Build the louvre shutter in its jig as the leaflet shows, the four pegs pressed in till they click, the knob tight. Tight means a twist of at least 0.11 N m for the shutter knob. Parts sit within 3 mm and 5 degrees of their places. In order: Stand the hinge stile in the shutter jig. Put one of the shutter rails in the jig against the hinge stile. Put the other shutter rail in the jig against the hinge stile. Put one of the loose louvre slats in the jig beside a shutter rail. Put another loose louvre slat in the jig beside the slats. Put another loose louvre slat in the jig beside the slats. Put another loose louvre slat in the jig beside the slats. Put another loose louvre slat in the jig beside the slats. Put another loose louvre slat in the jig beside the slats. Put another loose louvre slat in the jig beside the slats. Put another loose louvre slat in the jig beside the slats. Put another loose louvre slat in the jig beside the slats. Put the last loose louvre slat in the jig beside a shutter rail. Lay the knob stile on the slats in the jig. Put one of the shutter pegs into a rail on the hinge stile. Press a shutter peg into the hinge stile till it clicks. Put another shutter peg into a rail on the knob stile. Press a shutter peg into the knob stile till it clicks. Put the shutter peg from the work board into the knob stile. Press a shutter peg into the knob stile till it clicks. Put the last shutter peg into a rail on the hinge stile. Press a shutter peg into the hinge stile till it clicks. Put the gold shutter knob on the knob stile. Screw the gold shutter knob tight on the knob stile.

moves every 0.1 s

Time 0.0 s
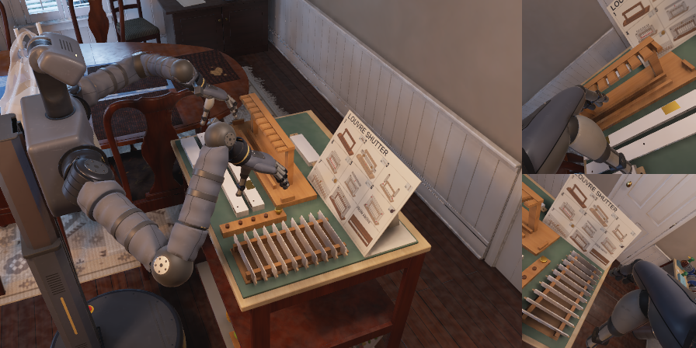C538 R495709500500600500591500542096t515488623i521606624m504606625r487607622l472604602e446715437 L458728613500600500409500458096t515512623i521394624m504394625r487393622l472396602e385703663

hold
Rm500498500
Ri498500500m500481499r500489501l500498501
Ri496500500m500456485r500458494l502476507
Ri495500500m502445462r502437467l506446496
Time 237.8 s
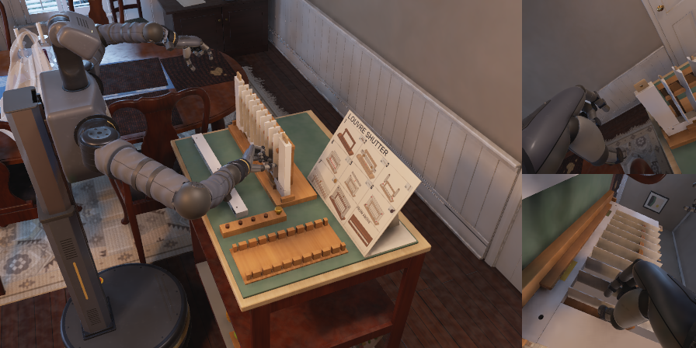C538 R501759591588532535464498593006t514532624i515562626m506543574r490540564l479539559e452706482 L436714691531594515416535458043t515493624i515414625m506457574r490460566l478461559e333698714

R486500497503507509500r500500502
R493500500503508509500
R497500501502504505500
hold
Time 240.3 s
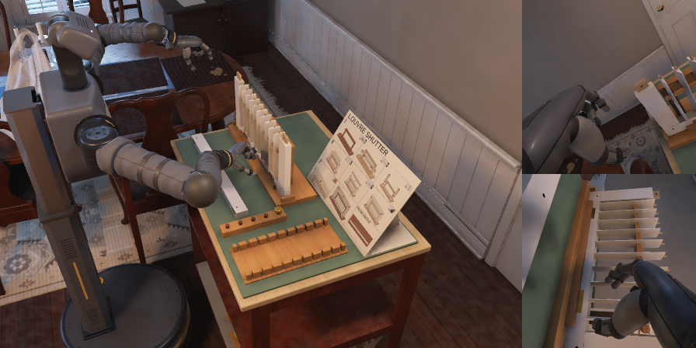C538 R486764594575565513502477597057t515511624i524585625m506583625r490540566l479539559e457703490 L436714691531594516416535458043t515493624i515414625m506457574r490460566l478461559e333698714

R484506512505510514500i500495500m500497500
R485506512505510514500t500502500i500499500
R486506511505511514500t500507499i500498500m500496499r500500498l500501499e508503518
R487505511505511514500t500501500m500499500r500501500l500501500e507504518
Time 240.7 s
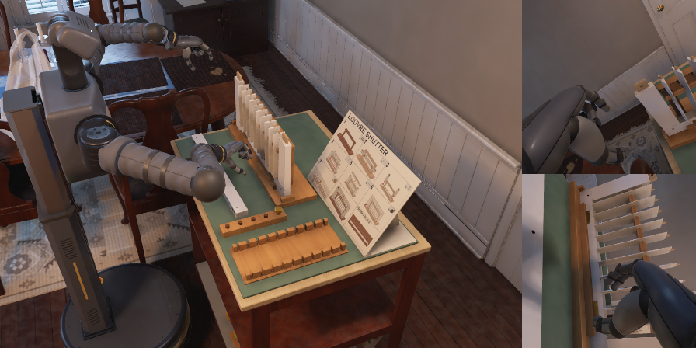C538 R479767599561579508523473594050t515516624i524581625m506580625r490540565l479539559e461705498 L436714691531594516416535458043t515493624i515414625m506457574r490460566l478461559e333698714

R488504511506511513500t500499500i500499500l500500501e506505516
R488504511506511513500r500500501
R488504511506511513500
R488504511506511513500
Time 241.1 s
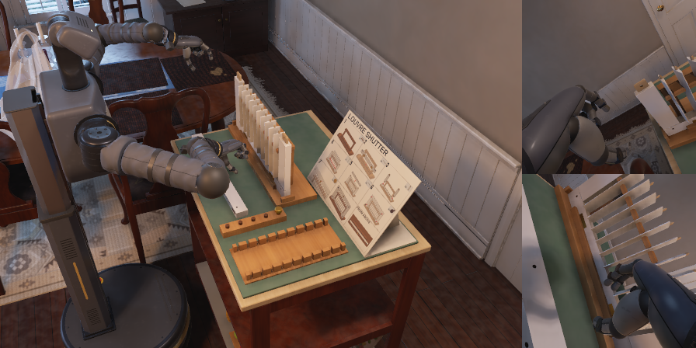C538 R473770604545589506544472585052t515513624i524580625m506581625r490540566l479539560e463708504 L436714691531594515416535457043t515493624i515414625m506457574r490460566l478461559e333698714

R488504511506511513500
R488504510506511513500
R489504509506511513500
R488504510506511513500
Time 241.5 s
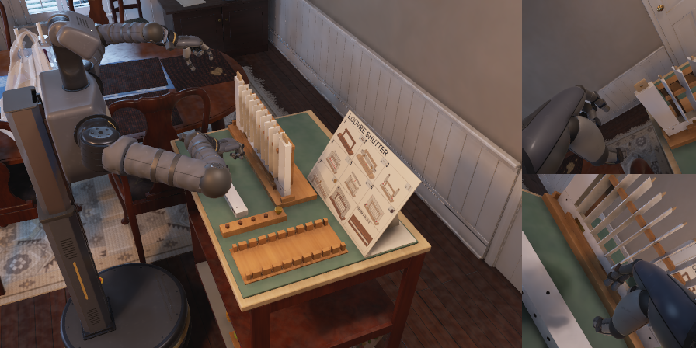C538 R468772608528596508562475574052t515513624i524581625m506581625r490540566l479539560e464712510 L436714691531594515416535457043t515493624i515414625m506457574r490460566l478461559e333698714

R487504510506511513500e502507512
R486504510506511513500
R487504509506512513500
R486505509506512513500
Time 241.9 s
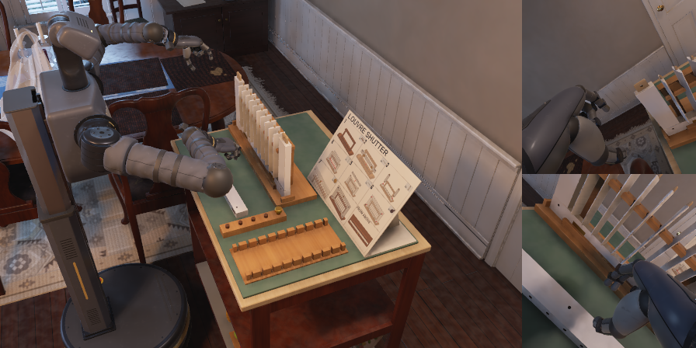C538 R461774612510599514578483560052t515513624i524581625m506581625r490540566l479539560e464716515 L436714691531594515416535457043t515493624i515414625m506457574r490460566l478461559e333698714

R485507509505511513500
R484508510505511513500
R484509509505511513500
R487511506505509511500
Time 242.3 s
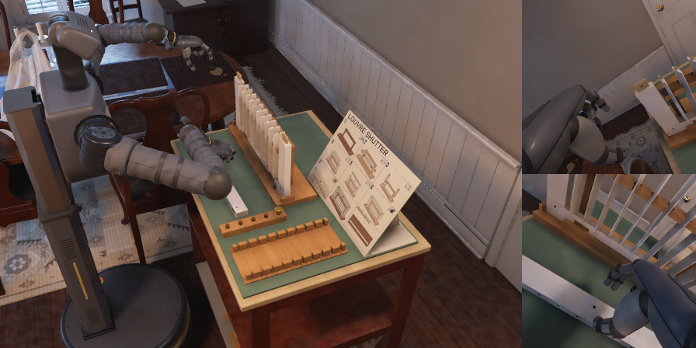C538 R453777617494598521589496545052t515513624i524581625m506581625r490540566l479539560e463723519 L436714691531594515416535457043t515493624i515414625m506457574r490460566l478461559e333698714

R493511503503507508500e498509503
R497507501502504504500
hold
hold
hold
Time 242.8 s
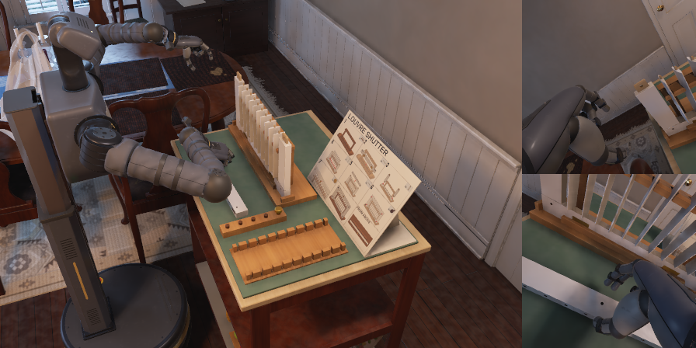C538 R452780617490597524591500541052t515513624i524581625m506581625r490540566l479539560e463725520 L436714691531594515416535457043t515493624i515414625m506457574r490460566l478461559e333698714

R499507500
R499514499
R499516499
R500514500
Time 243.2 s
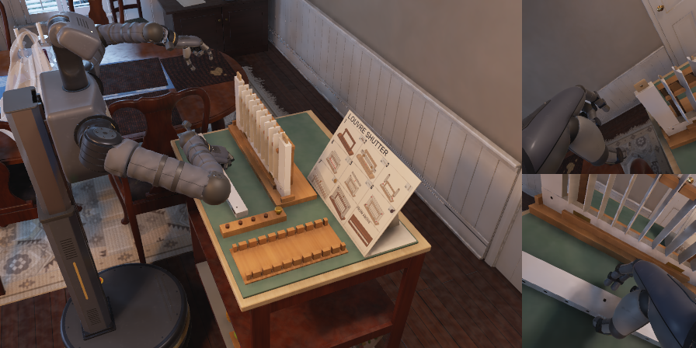C538 R452784617490597524591500541052t515513624i524581625m506581625r490540566l479539560e462728519 L436714691531594515416535458043t515493624i515414625m506457574r490460566l478461559e333698714

R500511500
R500508500
hold
hold
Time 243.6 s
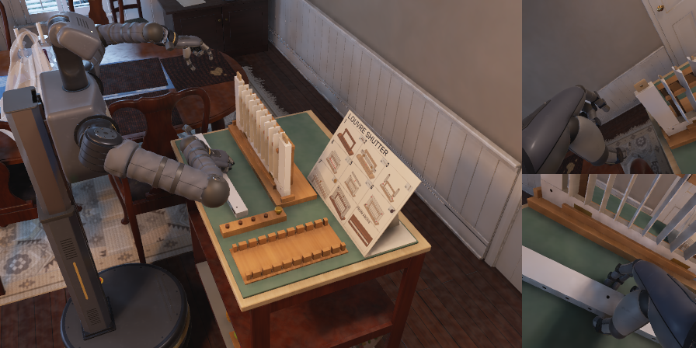C538 R452788617490597524591500541052t515513624i524581625m506581625r490540566l479539560e461730519 L436714691531594515416535458043t515493624i515414625m506457574r490460566l478461559e333698714

hold
Rt500505500i500495500m500495500
hold
Rt500505500i500495500m500495500
Rt500504500i500496500m500495500
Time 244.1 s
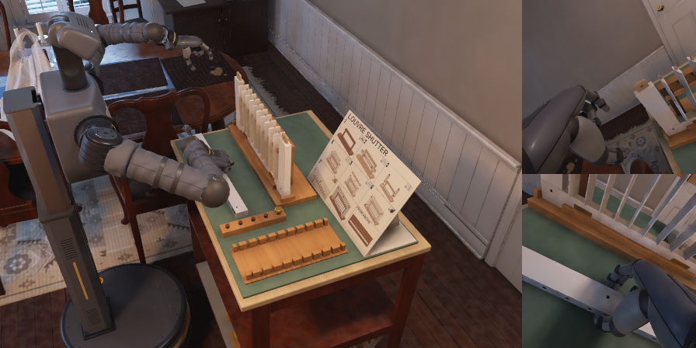C538 R452788617490597524591500541043t515517624i524576625m506576625r490540566l479539560e461730519 L436714691531594515416535457043t515493624i515414625m506457574r490460566l478461559e333698714

Rt500504500i500496500m500495500
Ri500501500m500501500
Rt500505499i500498500m500498499l500500499
Rt501516497i499493499m500493498r500500497l500500498
Rt502526493i499487497m499487496l501500497
Rt502527492i499486497m499486496r500500497
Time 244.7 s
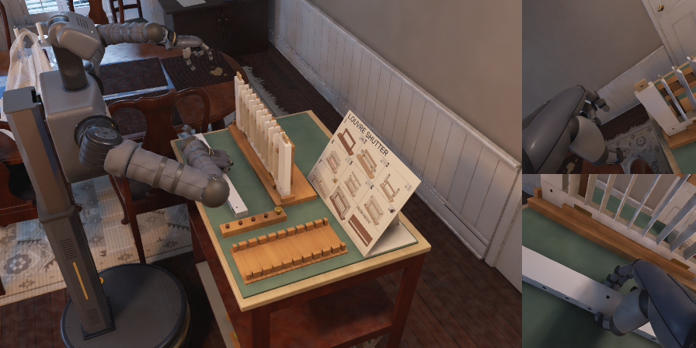C538 R452788617490597524591500541037t515521624i524573625m506574625r490540563l479539558e461730519 L436714691531594515416535457043t515493624i515414625m506457574r490460566l478461559e333698714

R500500500t502528492i499485497m499485496r500500497l501501497
Rr500500497
R500498500r500500497l501500498
R500495500r500500497l500500498
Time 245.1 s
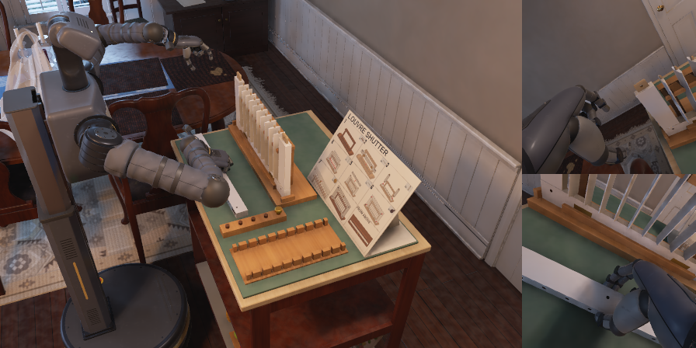C538 R452788617490597524591500541037t515521624i524573625m506573625r490540560l479539555e461730519 L436714691531594515416535457043t515493624i515414625m506457574r490460566l478461559e333698714

R500490500e503491500
R500485500r500501497l500500498
R499480500
R499474499l500501498
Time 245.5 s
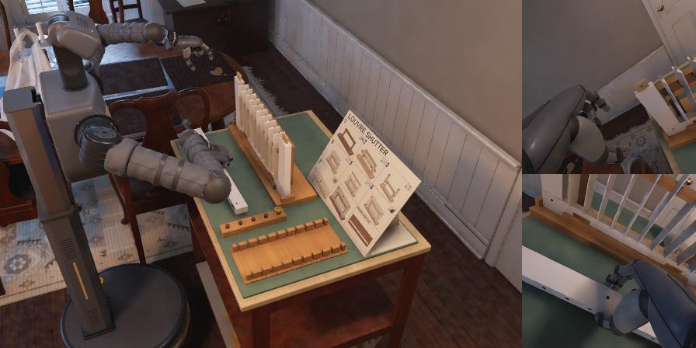C538 R452781617490597524591500541037t515521624i524573625m506573625r490541557l479539552e462726520 L436714691531594515416535458043t515493624i515414625m506457574r490460566l478461559e333698714

R502470500501499497500
R506470502504499490500m500486495r499501499
R510468504507500485500e503490500
R514465505507500483500r500502499l500501499e504487501
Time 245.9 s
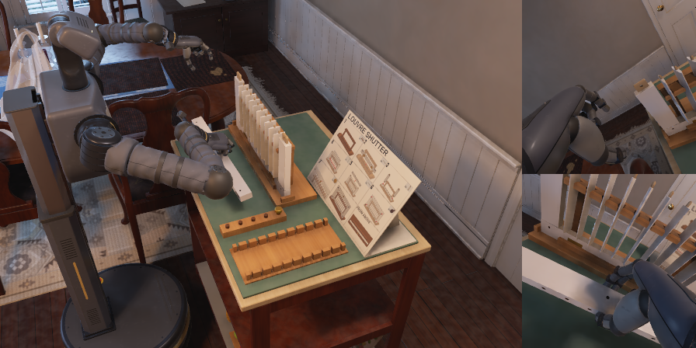C538 R456767619505595531590482541037t515521624i524573625m507573625r490542556l478541551e463722519 L436714691531594515416535457043t515493624i515414625m506457574r490460566l478461559e333698714

R517465506507499483500e503487501
R517467507507500483500
R516470506507500484500
R514471506507500484500
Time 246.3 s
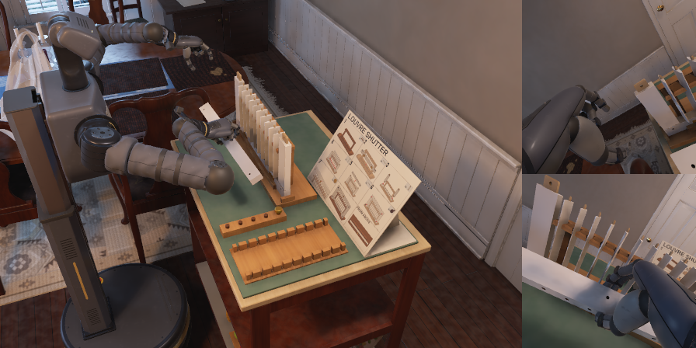C538 R464753622527587540582457538037t515520624i524572625m507573625r490543556l478542551e465718519 L436714691531594515416535457043t515493624i515414625m506457574r490460566l478461559e333698714

R513473506507501483500e502494503
R512474506507501483500
R512475506507501483500
R512476505507501483500
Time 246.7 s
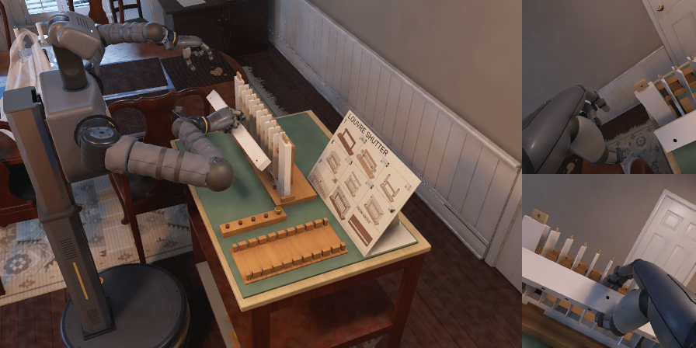C538 R470741625548573548568434531037t515520624i524572625m507573625r490543556l478542551e465716521 L436714691531594515416535458043t515493624i515414625m506457574r490460566l478461559e333698714

R512477505507501483500
R511477505507501484500e501497504
R511477505507501484500e501497504
R512476504507501483500t504529492i498487497r499500500e501496503
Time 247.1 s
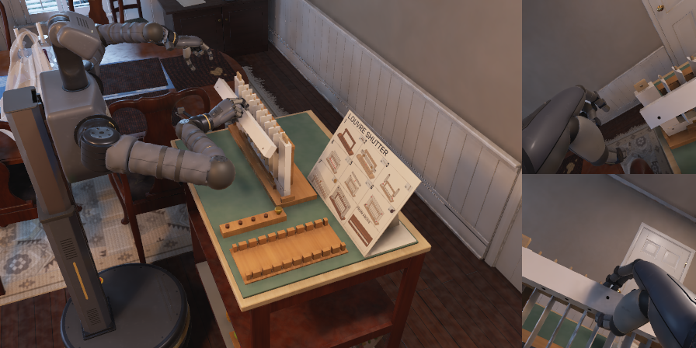C538 R475732627563556554553418523037t515520624i524572625m507573625r490543556l478542551e465715522 L436714691531594515416535458043t515493624i515414625m506457574r490460566l478461559e333698714

R512477504507501483500e501497503
R513476505507500483500e500499503
R514478505507500483500e501497502
R514478505507500483500
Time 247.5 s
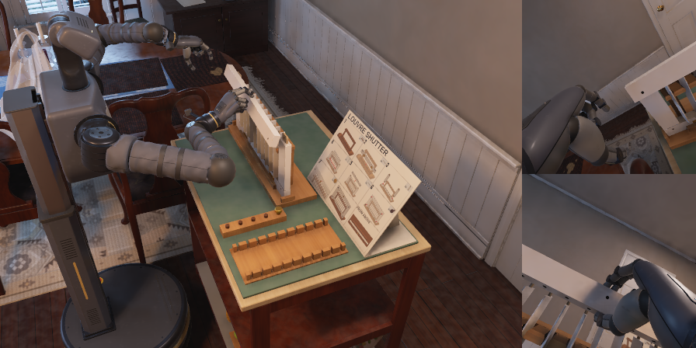C538 R482720630576530558528405512037t517520625i523573625m507572625r490543556l478542551e466714523 L436714691531594515416535458043t515493624i515414625m506457574r490460566l478461559e333698714

R515479506507500483500
R517482506507500484500
R516488505506500485500t501529491e500501508
R512497504505500488500e500502509
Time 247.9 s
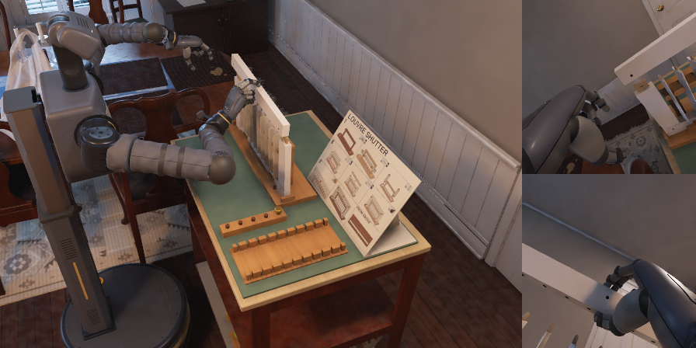C538 R489713633580506560505400503037t517520624i523572625m506572625r490543556l478542551e466714526 L436714691531594515416535457043t515493624i515414625m506457574r490460566l478461559e333698714

R507501502504500492500
R503501501
hold
hold
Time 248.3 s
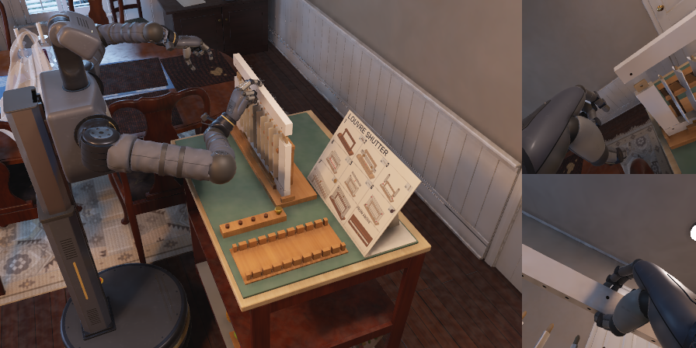C538 R490713633580500560500400500037t516520624i523572625m506572625r490543556l478542551e466715528 L436714691531594515416535457043t515493624i515414625m506457574r490460566l478461559e333698714

hold
hold
R500503499499500500500
R500506499
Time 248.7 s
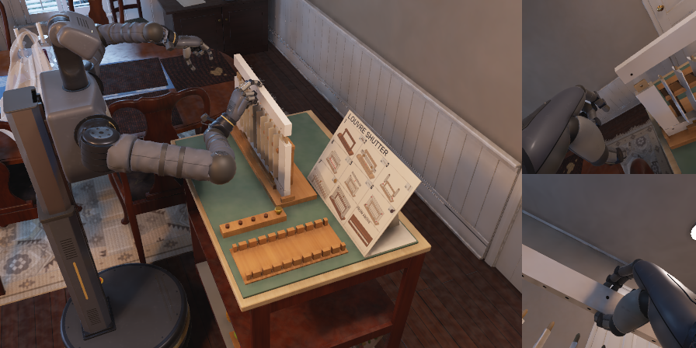C538 R490714633580501560500400501037t516520624i523573625m506572625r490543556l478542551e466715528 L436714691531594515416535457043t515493624i515414625m506457574r490460566l478461559e333698714

R500507499499500500500
R501506499499500499500t500529492i499487497m499487496
R500506499
R500505499499500500500
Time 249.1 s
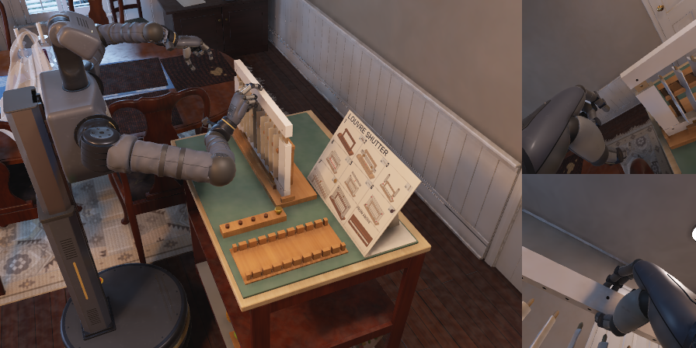C538 R491717633580501560500400503037t515520624i523572625m506572625r490543556l478542551e465717527 L436714691531594515416535457043t515493624i515414625m506457574r490460566l478461559e333698714

R500504500
R500504500
R499504500
R499504500
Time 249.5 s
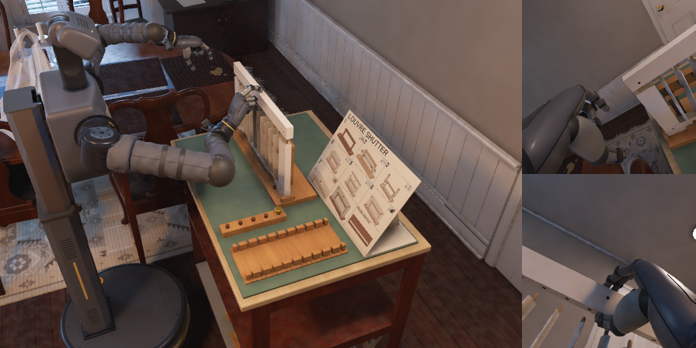C538 R491719633580502560500400503037t515520624i523572625m506572625r490543556l478542551e465718527 L436714691531594515416535457043t515493624i515414625m506457574r490460566l478461559e333698714

R500504500
R500504499
R500502499
hold
hold
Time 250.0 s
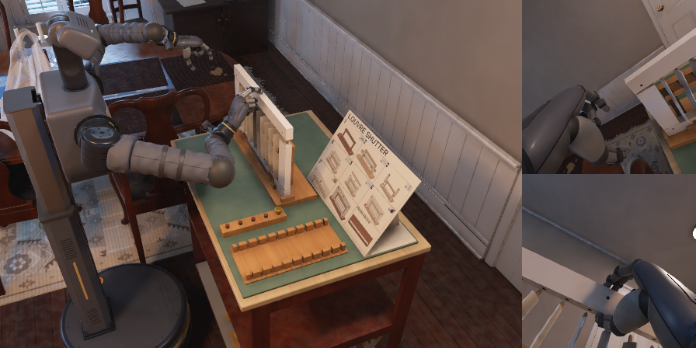C538 R491721633580502560500400503037t514520624i523572625m506572625r490543556l478542551e465719528 L436714691531594515416535457043t515493624i515414625m506457574r490460566l478461559e333698714

R499495500502500501500e501496503
R499491501503501502500
R499489501
R499490500
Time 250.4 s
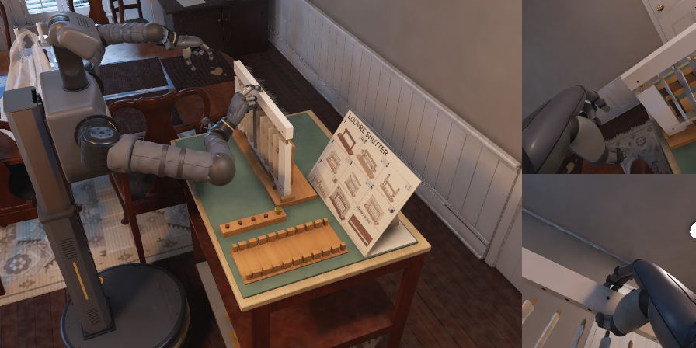C538 R491718633580502559502400501037t514520624i523572625m506572625r490543556l478542551e465717528 L436714691531594515416535457043t515493624i515414625m506457574r490460566l478461559e333698714

R500490499501500500500
R500491499
R499494500
R499497500
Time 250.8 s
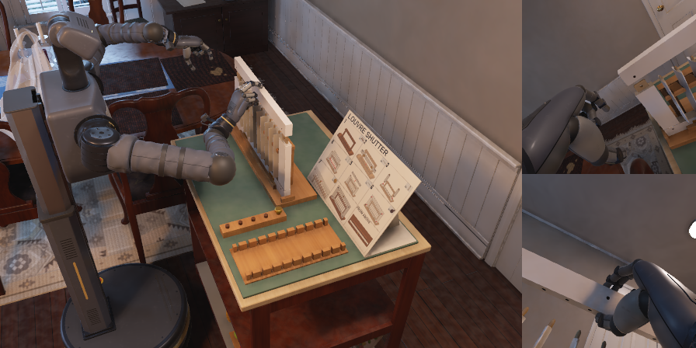C538 R491715633580501559502400500037t514520624i523572625m506572625r490543556l478542551e465716528 L436714691531594515416535458043t515493624i515414625m506457574r490460566l478461559e333698714

Rt503529491
hold
R500500500
R500503500
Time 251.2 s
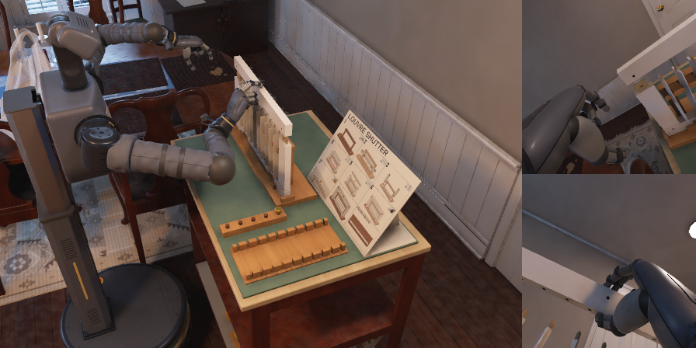C538 R491714633580501559502400500037t515520624i523572625m506572625r490543556l478542551e465716528 L436714691531594515416535458043t515493624i515414625m506457574r490460566l478461559e333698714

R499506501
R499507501
R499506500
R500505499
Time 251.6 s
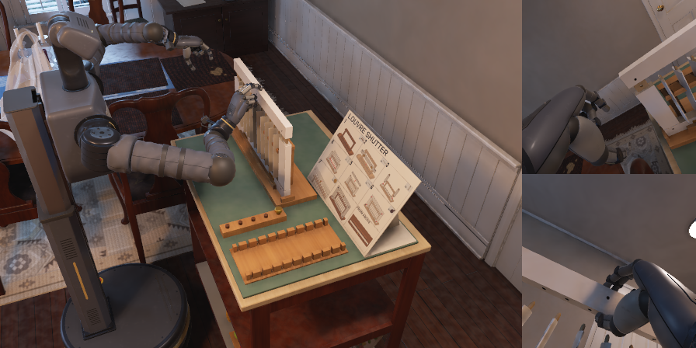C538 R490717633580501560502400500037t515520624i523572625m506572625r490543556l478542551e465718529 L436714691531594515416535457043t515493624i515414625m506457574r490460566l478461559e333698714

R500504499
R500503500
R499503500
R499504500e500499502
